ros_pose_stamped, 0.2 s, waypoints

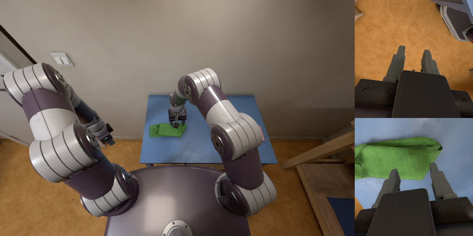R 447 1 879, 0 0 -100, 11 -99 0, 56. L 324 356 916, 1 0 -100, -76 -64 0, 33. Base. Head 0 58. Camera 12 1 1640, 53 0 -85, 0 -100 0
right_pose: {position: {x: 0.4470, y: 0.0014, z: 0.8790}, orientation: {x: -0.998, y: -0.055, z: 0.001, w: 0.002}}
right_gripper: {position: 0.0564}
left_pose: {position: {x: 0.3240, y: 0.3559, z: 0.9163}, orientation: {x: -0.907, y: 0.421, z: -0.003, w: 0.001}}
left_gripper: {position: 0.0327}
base: {forward: 0.0000, left: 0.0000, turn_left: 0.000}
head: {pan: 0.000, tilt: 1.012}

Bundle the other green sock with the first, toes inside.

right_pose: {position: {x: 0.4470, y: -0.0379, z: 0.8741}, orientation: {x: -0.998, y: -0.055, z: 0.000, w: -0.002}}
left_pose: {position: {x: 0.3237, y: 0.3559, z: 0.9163}, orientation: {x: -0.909, y: 0.417, z: -0.004, w: 0.002}}
base: {forward: -0.0001, left: 0.0007, turn_left: 0.000}
head: {pan: 0.009, tilt: 1.004}
